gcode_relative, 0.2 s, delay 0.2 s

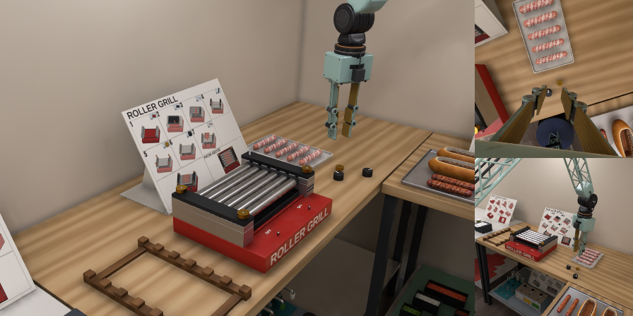R 759 -262 147, 0 2 -100, -45 -89 -2, 42. Base. Camera 195 1043 688, 54 -73 -42, -80 -60 1

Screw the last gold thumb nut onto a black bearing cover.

G91 G1 X-0.6 Y-2.1 Z-28.2
